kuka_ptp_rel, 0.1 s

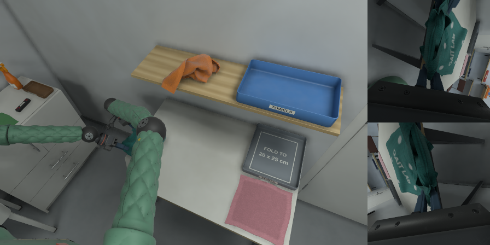R joints 83 -10 -118 53 -89 111 74, 808 115 18, -21 -72 -66, 11 66 -75, 9. L joints 74 57 -104 112 107 -24 30, 676 137 17, 14 -76 -64, -11 -65 75, 9. Torso joints 683. Base. Camera 170 -420 1072, 57 22 -79, 27 -96 -7

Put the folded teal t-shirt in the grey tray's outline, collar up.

R: PTP_REL {A1 0.89, A2 1.05, A3 0.74, A4 2.10, A5 0.56, A6 -0.30, A7 0.80}
R: GRIP(5.7)
L: PTP_REL {A1 1.67, A2 0.02, A3 -0.84, A4 0.97, A5 -2.36, A6 -0.64, A7 3.20}
L: GRIP(4.6)
